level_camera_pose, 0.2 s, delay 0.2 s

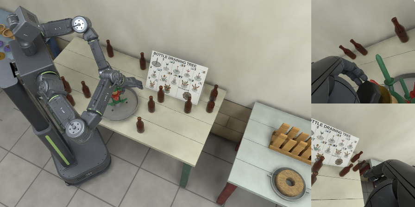R -146 1198 868, 0 100 0, 88 0 47, 81, tips 13 -10 103, 18 89 104, 3 90 105, -11 90 102, -24 88 86. L -309 1417 1117, 0 100 0, 14 0 -99, 48, tips 12 -9 105, 19 -70 106, 6 -69 105, -8 -34 55, -18 -33 50. Base. Camera 1727, -1 84 54, 100 1 0
R463800467500600500588500547081t500500500i500500500m500500500r500500500l500500500 L423854529500600500514500401048t500500500i500500500m500500500r500500500l500500500 B500500500

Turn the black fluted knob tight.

L423855529500600500510501400019t500485500i501516500m500517500
